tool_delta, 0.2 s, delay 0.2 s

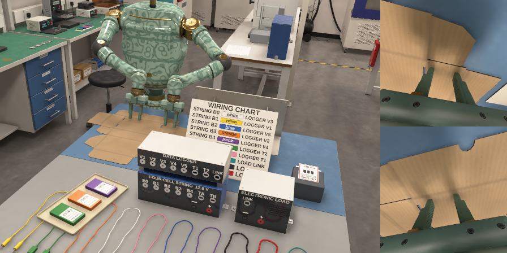R -244 876 1750, -8 96 -28, 96 -1 -28, 41. L -57 876 1688, -9 95 -28, 96 1 -29, 40. Base. Camera 893, 2 46 89, 100 -5 0

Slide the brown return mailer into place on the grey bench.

R502500508500500500499 L503500506500500500499 B500500500
